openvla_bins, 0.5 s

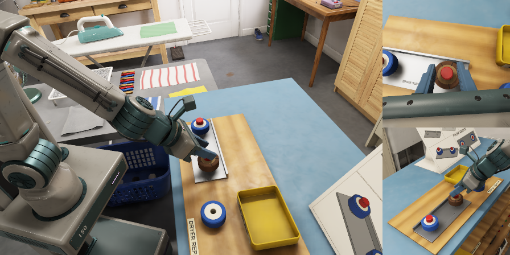R 41 57 630, 70 35 62, 37 57 -73, 36. Camera 1419, -10 -76 -65

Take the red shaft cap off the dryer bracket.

130 135 134 128 128 128 84
